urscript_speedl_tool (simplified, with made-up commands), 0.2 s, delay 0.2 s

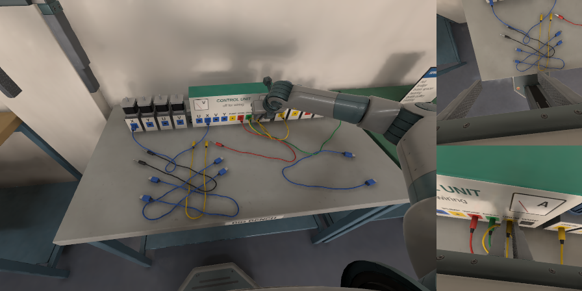R 190 540 649, -6 83 55, 99 0 11, 14. L -302 168 289, 0 100 0, 99 0 12, 128. Base. Camera 591, 0 75 66, 100 0 0

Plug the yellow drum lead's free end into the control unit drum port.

right: speedl(in_tool([0.000, -0.004, -0.037, 0.00, -0.05, 0.00]), a=5)
right: rq_move(211)
left: speedl(in_tool([0.000, 0.000, 0.000, 0.00, 0.00, 0.00]), a=5)
left: rq_move(0)
set_base([0.000, 0.000, 0.00])
